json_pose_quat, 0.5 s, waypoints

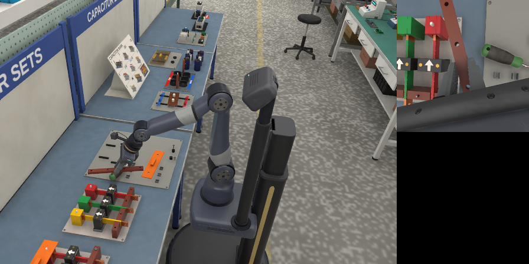R 504 116 925, 47 14 -87, 29 -96 1, 19. Base. Camera 87 1188 1945, 6 -81 -58, -99 -13 8
{"arm": {"position": [0.504, 0.116, 0.925], "rotation": [0.034, -0.957, -0.143, -0.250], "gripper": 0.019}, "base": [0.000, 0.000, 0.000]}

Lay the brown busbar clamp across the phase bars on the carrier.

{"arm": {"position": [0.471, 0.184, 0.931], "rotation": [0.110, -0.874, -0.415, -0.228], "gripper": 0.000}}
